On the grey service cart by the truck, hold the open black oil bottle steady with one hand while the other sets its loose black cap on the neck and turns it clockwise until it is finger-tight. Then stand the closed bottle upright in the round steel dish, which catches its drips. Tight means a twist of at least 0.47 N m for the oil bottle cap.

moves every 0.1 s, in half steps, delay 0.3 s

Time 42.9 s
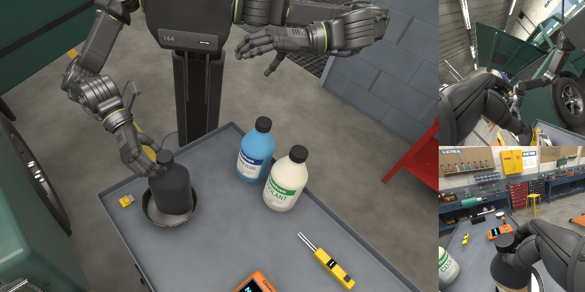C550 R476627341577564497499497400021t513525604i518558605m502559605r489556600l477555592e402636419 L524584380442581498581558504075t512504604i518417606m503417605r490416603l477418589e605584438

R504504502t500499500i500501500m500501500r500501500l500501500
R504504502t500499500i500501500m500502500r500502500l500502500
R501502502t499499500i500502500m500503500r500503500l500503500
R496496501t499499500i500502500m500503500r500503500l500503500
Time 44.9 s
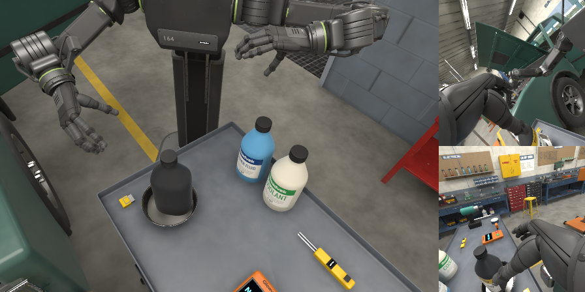C550 R449606345577564497499497400081t512491604i518588604m503588605r489589602l477586587e383623423 L524584380442581498581558504075t512504604i518417606m503417605r490416603l477418589e605585438

hold
hold
hold
hold
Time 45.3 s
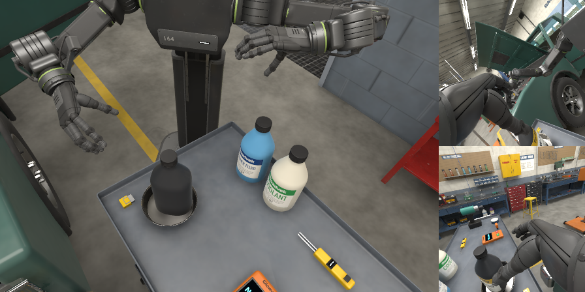C550 R449606345577564497499497400081t512491604i518588604m503588605r489589602l477587586e383623423 L524584380442581498581558504075t512504604i518417606m503417605r490416603l477418589e605585438

hold
hold
hold
hold
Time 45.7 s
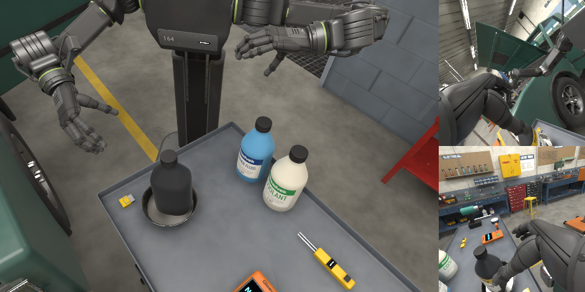C550 R449606345577564497499497400081t512491604i518588604m503588605r489589602l477587586e383623423 L524584380442581498581558504075t512504604i518417606m503417605r490416603l477418589e605585438

done
